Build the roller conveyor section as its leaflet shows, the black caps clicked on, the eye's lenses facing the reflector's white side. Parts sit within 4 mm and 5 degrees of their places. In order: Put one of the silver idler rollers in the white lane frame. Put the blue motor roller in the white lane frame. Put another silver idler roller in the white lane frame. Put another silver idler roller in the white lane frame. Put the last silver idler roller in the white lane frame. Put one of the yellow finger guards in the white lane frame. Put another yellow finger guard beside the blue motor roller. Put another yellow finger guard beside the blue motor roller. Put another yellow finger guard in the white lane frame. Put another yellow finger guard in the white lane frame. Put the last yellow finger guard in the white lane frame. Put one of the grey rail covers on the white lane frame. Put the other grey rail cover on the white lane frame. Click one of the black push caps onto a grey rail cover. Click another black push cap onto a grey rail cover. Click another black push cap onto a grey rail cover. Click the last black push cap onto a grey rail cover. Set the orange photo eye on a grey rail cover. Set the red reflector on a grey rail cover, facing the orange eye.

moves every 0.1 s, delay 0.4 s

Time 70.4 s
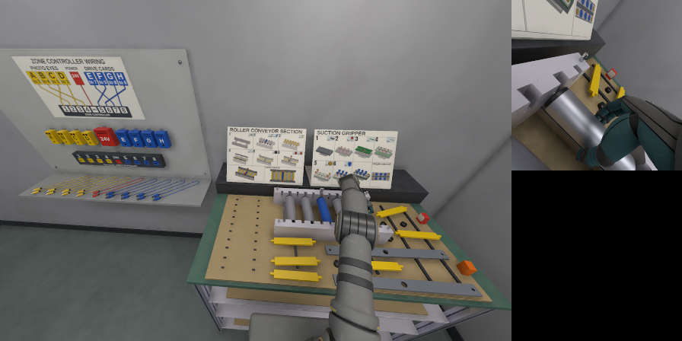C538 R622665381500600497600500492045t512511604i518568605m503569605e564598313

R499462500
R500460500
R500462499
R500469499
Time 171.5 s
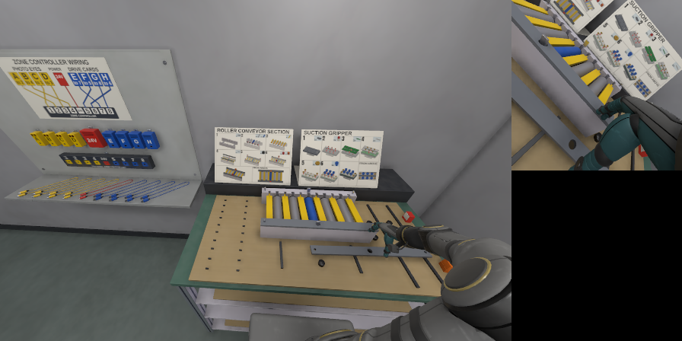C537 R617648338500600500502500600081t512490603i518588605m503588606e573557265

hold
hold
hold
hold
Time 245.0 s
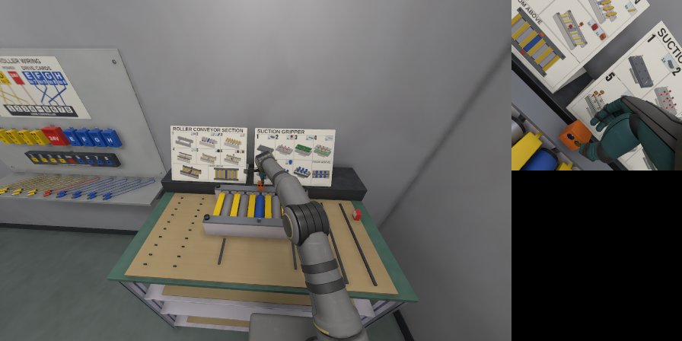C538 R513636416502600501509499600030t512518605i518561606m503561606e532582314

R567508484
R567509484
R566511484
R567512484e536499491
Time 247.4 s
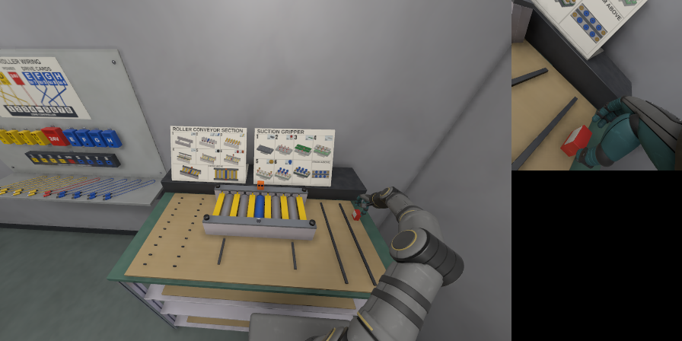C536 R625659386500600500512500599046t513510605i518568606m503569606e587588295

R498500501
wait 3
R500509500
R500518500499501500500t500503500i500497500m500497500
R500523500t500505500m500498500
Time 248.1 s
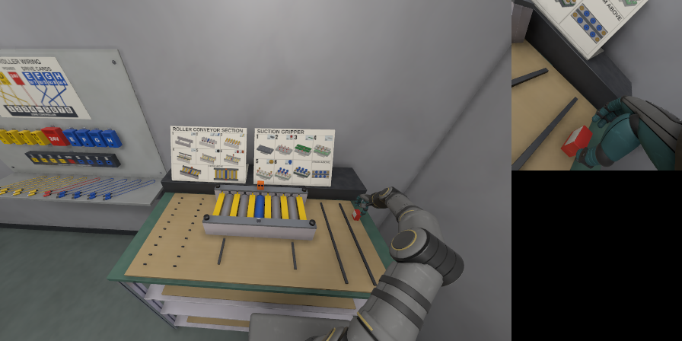C536 R624659387500600500512500599046t513510605i518568606m503569606e587588295

R500521500t500503500i500498500m500498500
R500513500t500505499i500497499m500498499
Rt500499500i500499500m500499500
Rt500499500
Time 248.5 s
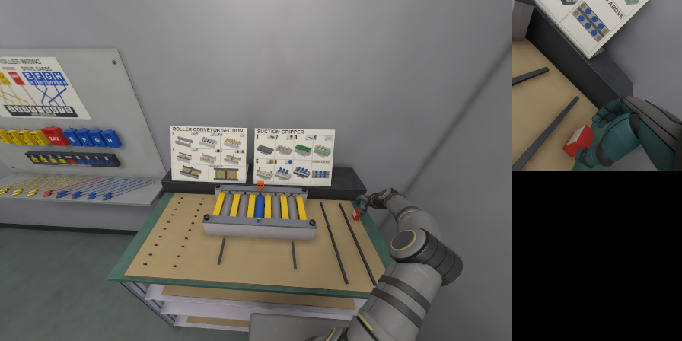C536 R624663387500600500513500599044t513511605i518567606m503568606e588590296

Rt500501500i500498500m500498500
Rt500505500i500495500m500495500
Rt500505500i500495500m500495500
Rt500505500i500495500m500495500
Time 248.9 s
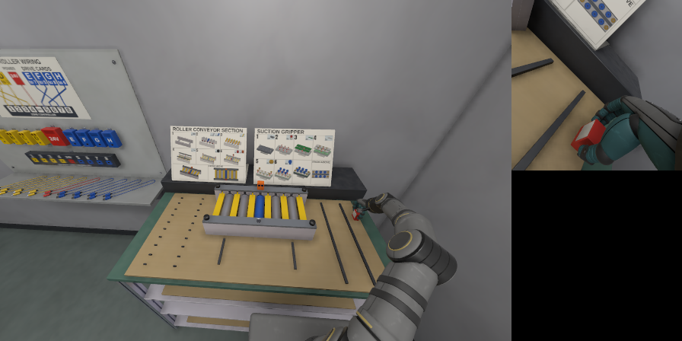C536 R624667387500600499513501599039t513514604i518565605m503566605e588592297

Rt500499500i500500499
Rt500506499i500496499m500498499
Rt501512497i500493498m500497498
Rt501518495i500490498m500496498
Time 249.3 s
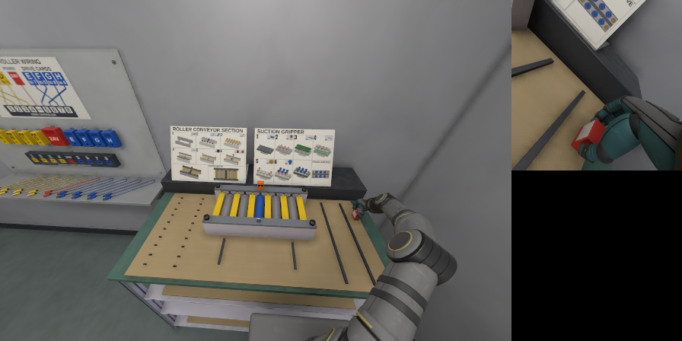C536 R624667387500600499513501599032t513517605i518561605m503562606e588592297

Rt501517496
Ri499490498m500494499
Ri499489498
hold
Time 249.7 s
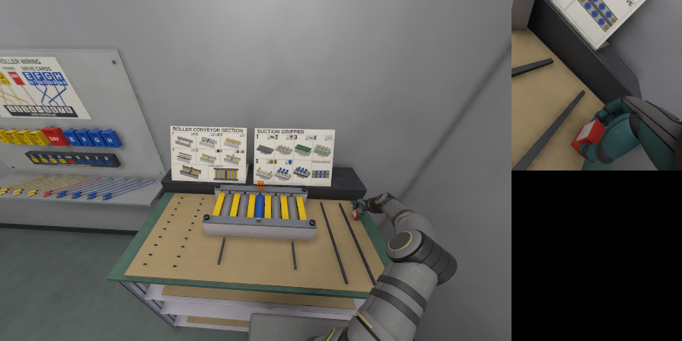C536 R624667387500600499513501599029t513518604i518560605m503561605e588592297

hold
hold
R499491500
R496483499500501500500
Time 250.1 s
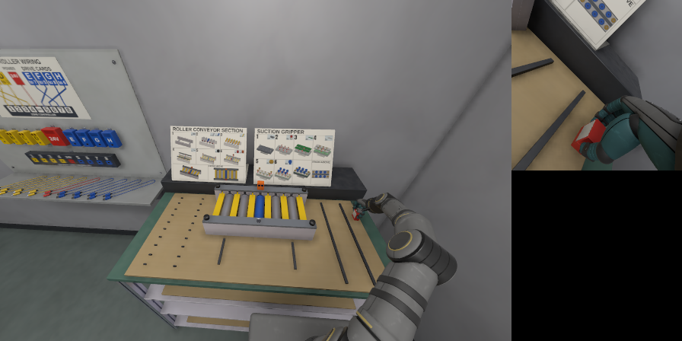C536 R624667387500600499513501599029t513519604i517560605m503561605e588592297

R485475498500505500500
R472473495500510501500
R456471493500515500500
R447472490500519500500
R439474489500521500500
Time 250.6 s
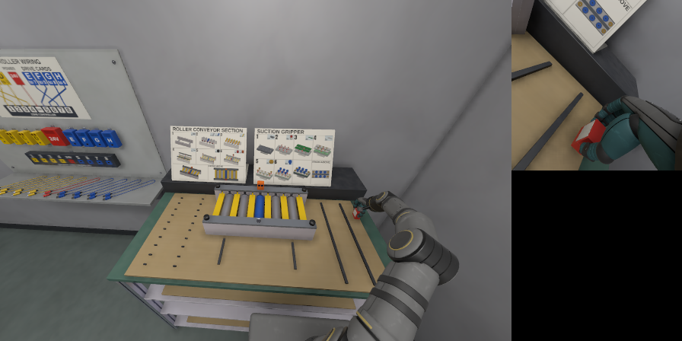C536 R624664386500600500514500599029t513519604i517560605m503561605e588590296

R437476488500523500500
R435477488499523500500
R434478488499524500500
R433479488499524500500
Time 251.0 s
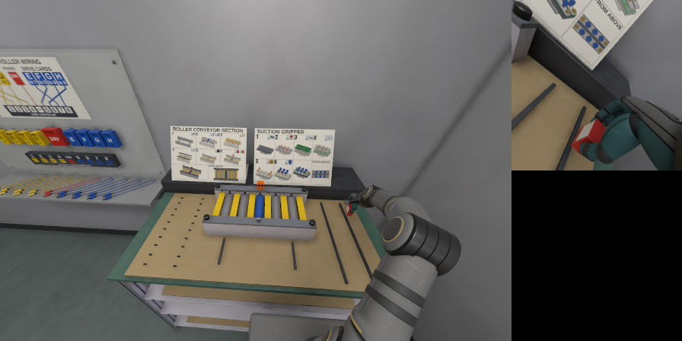C536 R606654383500600500534500594029t513519604i517560605m503561605e571571295

R433481488500524500500
R433482488500524500500
R434483488500525500500e462495484
R433484488499525499500
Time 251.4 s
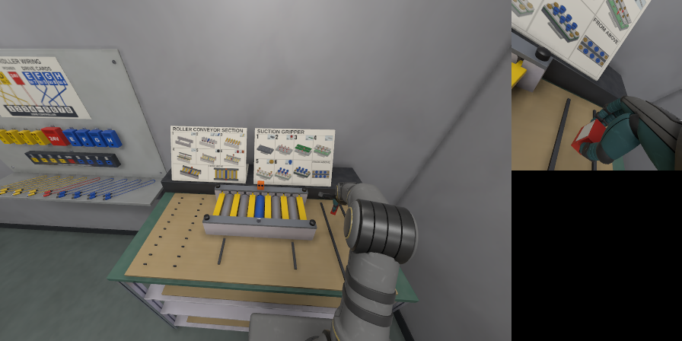C536 R587642381500600500556500583029t513519604i517560605m503561605e552557295

R433485489499525499500
R432487489499524499500
R432488489499524500500
R432490488499524500500
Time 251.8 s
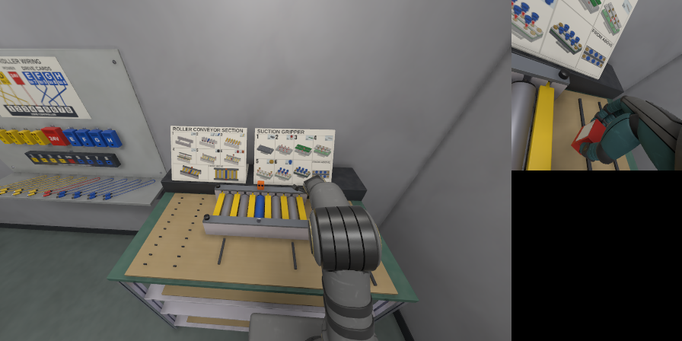C536 R564636376499600501577501564029t513519604i517560605m503561605e533554289

R432491488499524500500
R432494488499524500500
R434496489499523500500
R440500489499521500500
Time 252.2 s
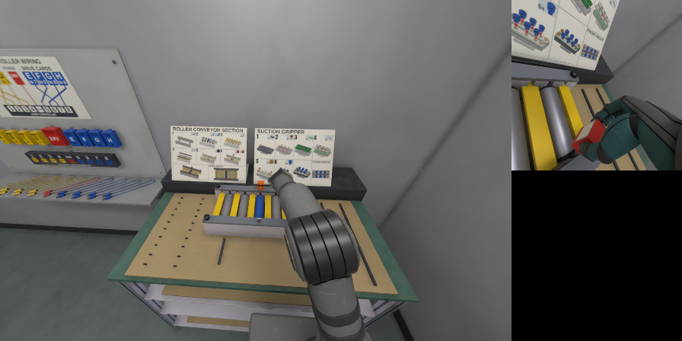C536 R541631372499600501592501539029t513519604i517560605m503561605e524554286

R448503490499518500500
R462509493499514500500
R474512495499510500500
R487510498
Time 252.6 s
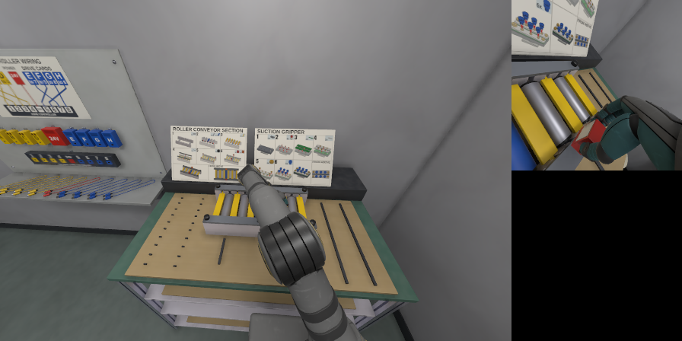C536 R518629368499600501599501511029t513519604i517560605m503561605e515560289

hold
hold
hold
hold
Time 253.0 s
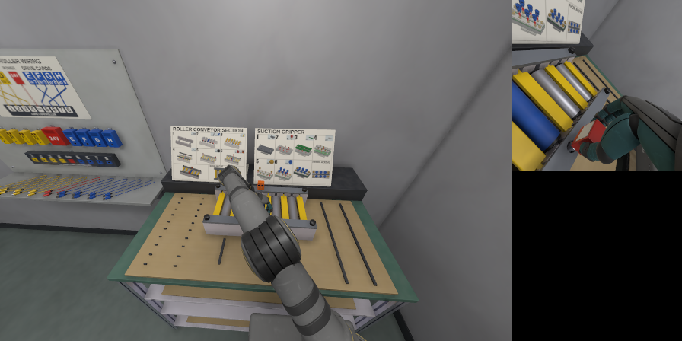C536 R505632366500600500600500495029t513519604i517560605m503561605e508567293

hold
hold
R503499500
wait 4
R501500500
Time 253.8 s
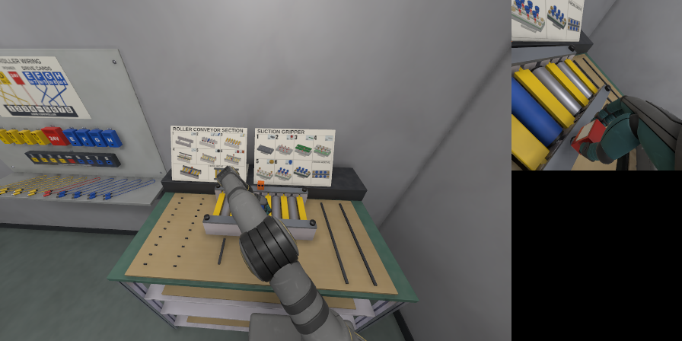C536 R504633365500600500600500494029t513519604i517560605m503561605e507568293

R500502500501501499500
R500504500
R501505500501501499500
R501506500
R502506500
R501507500
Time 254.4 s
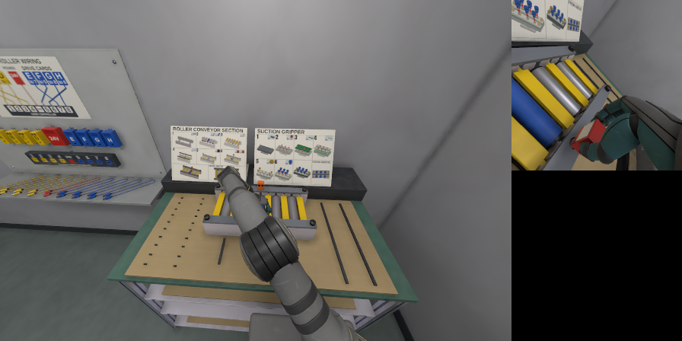C536 R504633365500600500600500494029t513519604i517560605m503561605e507569293

R501507500
R501507500
R501507500
R501505500
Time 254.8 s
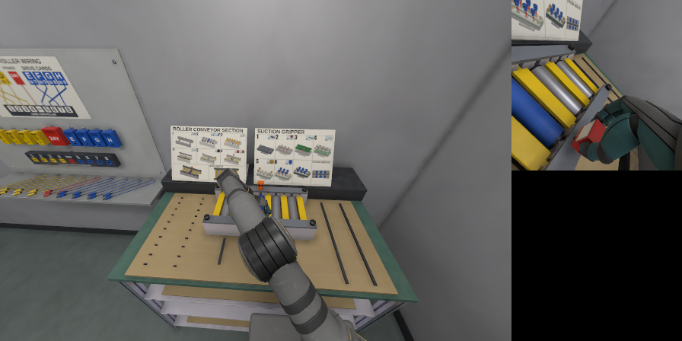C536 R504635365501600501600499493029t513519604i517560605m503561605e506569294

hold
hold
Rt500511498i500492499m501496499
Rt500504500i500497500m500499500
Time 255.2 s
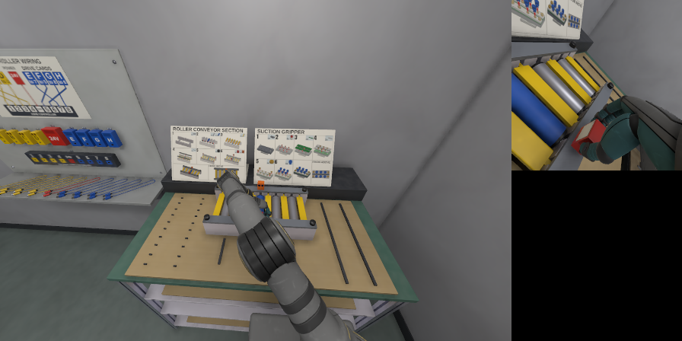C536 R504638365501600501600499493029t513519604i517560605m503561605e506570294

Rt500499500i500501500m500501500
Rt500499500
Rt500499500i500502500m500502500
Rt500498500i500502500m500502500
Rm500502500
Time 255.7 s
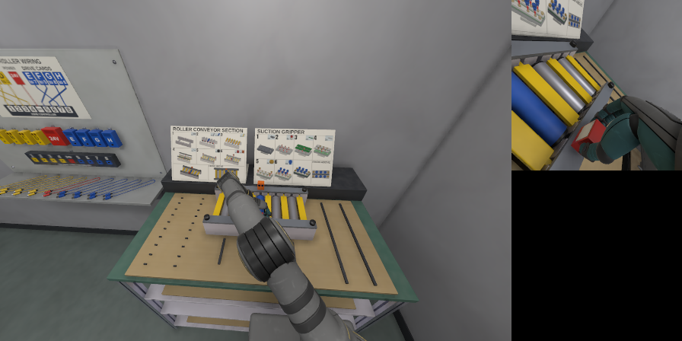C536 R504638365501600501600499493032t512517605i518561606m503562605e506570294

hold
R502498500t500498500i500502500m500502500
R501489500t500497500i500504500m500503500
R502478500t500498500i500502500m500502500
R504464496t500493500i500507500m500506500
R508456489t500488500i500511500m501511500
R515453477i500511500
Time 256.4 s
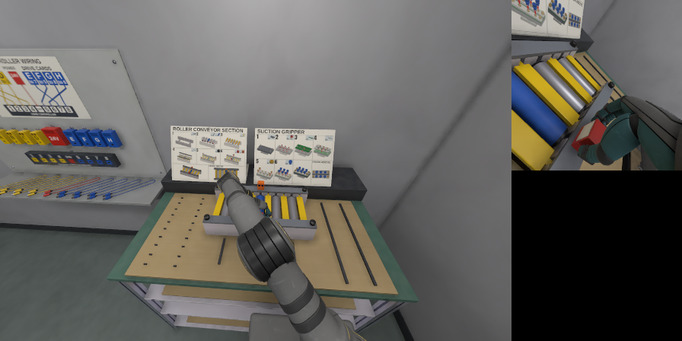C536 R504638365501600501600499493037t512515604i518564606m503565605e506570294

R522456466
R525462461
R524468463
R520475470
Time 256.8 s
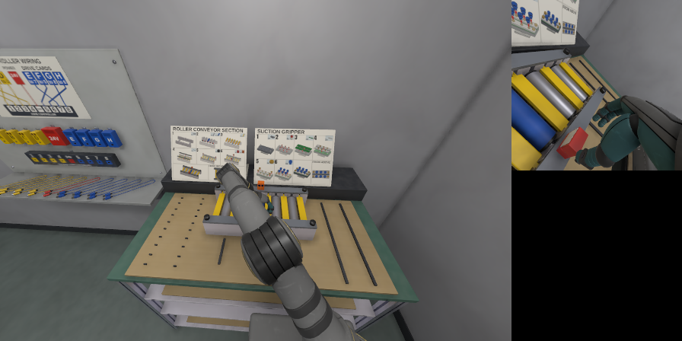C536 R506626363501600501600500493054t512506605i518573606m503573606e508566291

R515481478
R510488487
hold
hold
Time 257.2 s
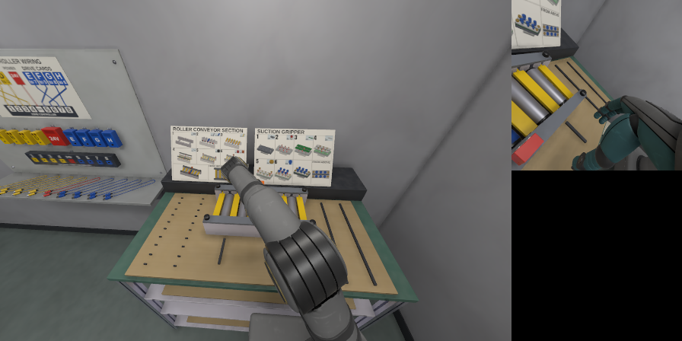C536 R514612350500600502600500493063t512501604i518577606m504577605e519553278

hold
hold
hold
hold
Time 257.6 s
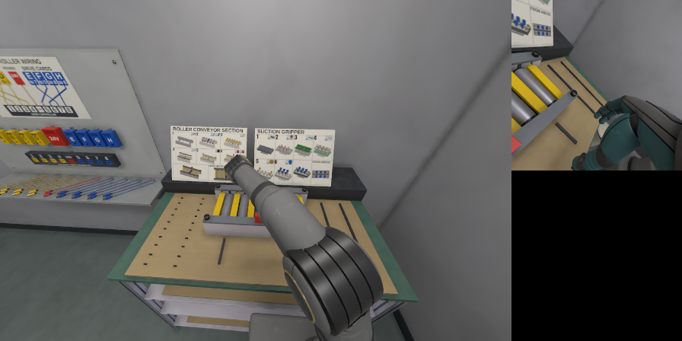C536 R516609346501600501600500493063t512501604i518577606m504577605e523550275

hold
hold
hold
R501500500
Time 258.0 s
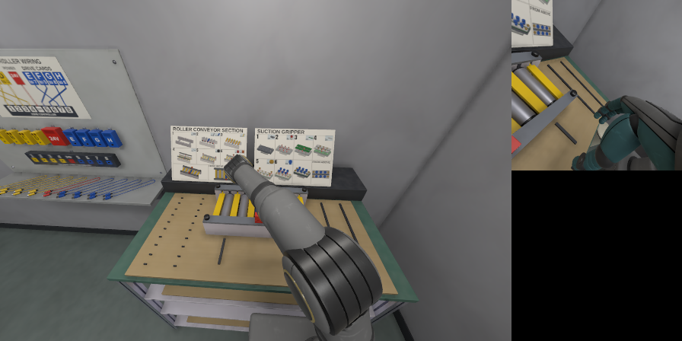C536 R516609346501600501600499493063t512501604i518577606m504577605e523551275

hold
hold
hold
hold
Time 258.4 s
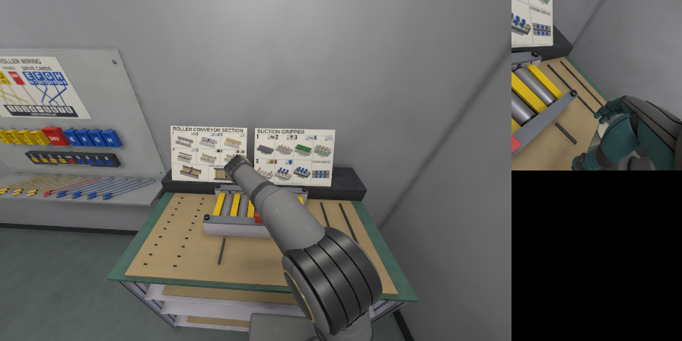C536 R516609346501600501600499493063t512501604i518577606m504577605e523551275

done
